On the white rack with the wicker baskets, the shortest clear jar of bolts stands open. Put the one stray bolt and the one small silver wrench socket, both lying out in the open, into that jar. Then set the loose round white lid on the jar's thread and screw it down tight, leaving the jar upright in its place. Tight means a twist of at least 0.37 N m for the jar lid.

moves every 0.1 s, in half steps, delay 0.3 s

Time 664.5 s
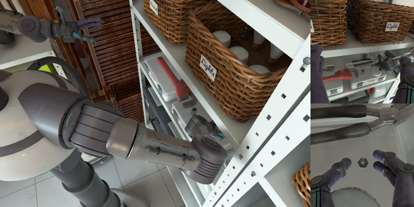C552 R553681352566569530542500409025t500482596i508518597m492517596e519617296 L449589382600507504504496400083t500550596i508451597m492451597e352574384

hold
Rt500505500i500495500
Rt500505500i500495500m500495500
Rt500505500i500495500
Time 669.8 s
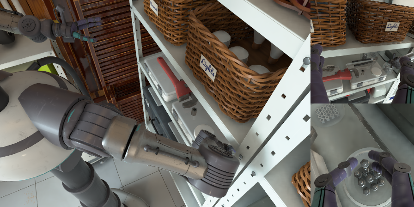C552 R562677322578563497497500400014t500489596i508513597m492516596e522608287 L450589382600507504504496400083t500550596i508451597m492451597e352574384

R487480496t500495500i500505500m500503500
R477462494500498500500t500492500i500508500m500507500
R469464508500486500500m500506500
R466476524500474500500
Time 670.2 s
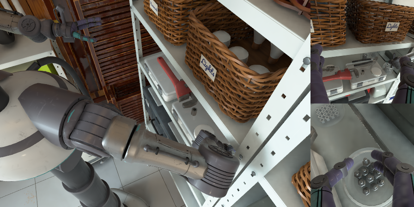C552 R562677322578563497497500400021t500484596i508515597m492517597e522608287 L450589382600507504504496400083t500550596i508451597m492451597e352574384

R468488538500468500500
R471496544500466500500
R472502546500464500500
R472504546500462500500
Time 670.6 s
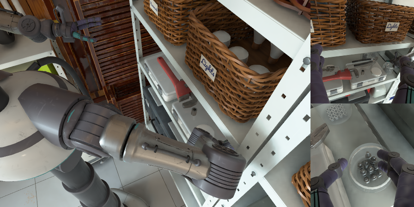C552 R556670324578563505506500400035t500477596i508522597m492523597e523602284 L449589382600507504504496400083t500550596i508451597m492451597e352574384

R472502546500462500500
R472502546500462500500
R472502546498464502500
R472502546498464502500
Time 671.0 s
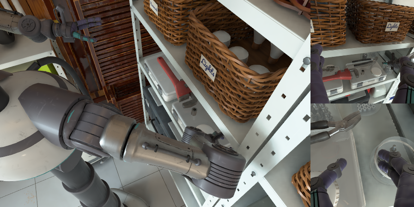C552 R550670333574563525532500405036t500476596i508523597m492523597e523603285 L450589382600507504504496400083t500550596i508451597m492451597e352574384

R474502547500462500500
R474502545500462500500
R474502545500464500500e496514503
R474502545500464500500
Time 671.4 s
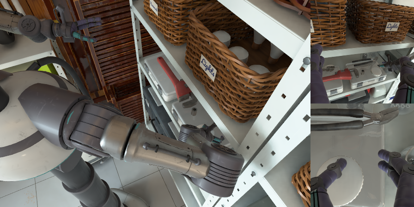C552 R543671343564564543556500417036t500476596i508523597m492523597e523604286 L450589382600507504504496400083t500550596i508451597m492451597e352574384

R474502545500464500500
R474500545500464502500
R477502541500468502500
R480502536500470500500
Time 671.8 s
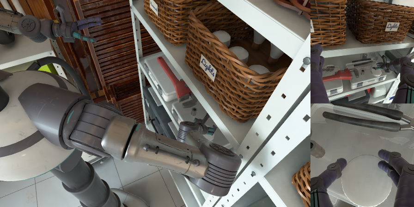C552 R537672353550564559576499436036t500476596i508523597m492523597e522607287 L450589382600507504504496400083t500550596i508451597m492451597e352574384

R481500532500474500500
R483500529500478500500
R486502525500480500500
R489500520500484500500
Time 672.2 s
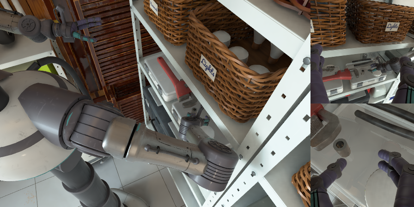C552 R532672362534564569590500456036t500476596i508523597m492523597e522609290 L450589382600507504505496400083t500550596i508451597m492451597e352574384

R492500512500490500500
hold
hold
hold
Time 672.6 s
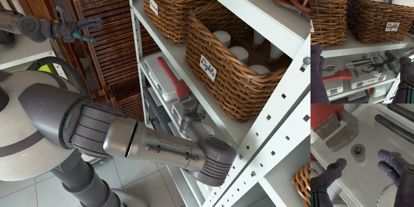C552 R528672368523564573595500470036t500476596i508523597m492523597e522610293 L450589382600507504505496400083t500550596i508451597m492451597e352574384

R504506511
R504516522
R504522522
R503524516
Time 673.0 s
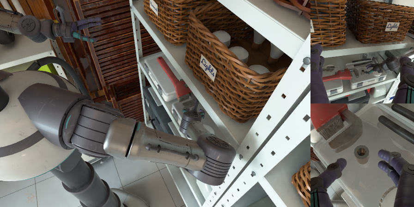C552 R528672369522564573596500471036t500476596i508523597m492523597e522610293 L450589382600507504504496400083t500550596i508451597m492451597e352574384

R502524510
R501520504
R500510502
hold
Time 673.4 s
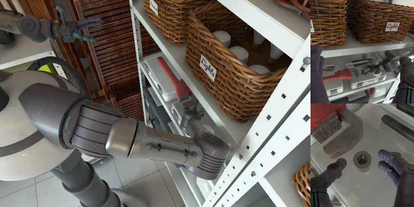C552 R529677373522564573596500471036t500476596i508523597m492523597e520614297 L450589382600507504504496400083t500550596i508451597m492451597e352574384

hold
Rt500502500i500498500m500498500
Rt500505500i500495500m500494500
Ri500495500
Rt500505500i500495500m500494500
Rt500505500i500495500m500494500
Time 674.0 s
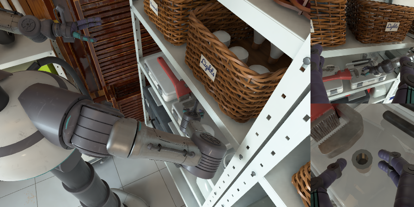C552 R529679373522564573596500471036t500476596i508523597m492523597e519617298 L450589382600507504504496400083t500550596i508451597m492451597e352574384

Rt500505500i500495500m500494500
Rt500505500i500495500m500494500
Rt500505500i500495500m500494499
Rt500499500i500494500m500499499
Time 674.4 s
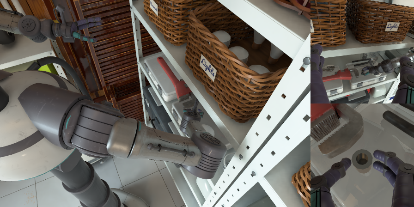C552 R529679373522564573596500471024t500482596i508517597m492517597e519617298 L450589382600507504504496400083t500550596i508451597m492451597e352574384

Rt500504499i500497499m500495499
Rt500510496i500494497m500492497
Rt500516493i500491496m500489496
R500496500t500516493i500490496m500489496
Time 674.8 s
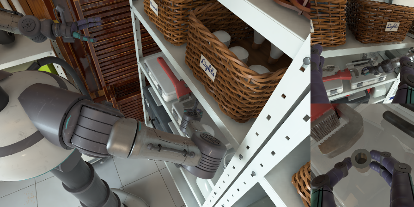C552 R529679373522564573596500471019t500484597i508513598m492514597e519617298 L450589382600507504504496400083t500550596i508451597m492451597e352574384

R500482500t500515494
R502466498i500489496m500489496
R506460489
R509462482
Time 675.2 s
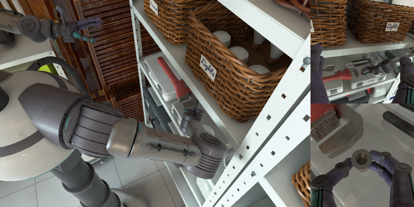C552 R529679373522564573596500471016t500486596i508513597m492512597e520616298 L450589382600507504504496400083t500550596i508451597m492451597e352574384

R507476484
R503490493
hold
hold
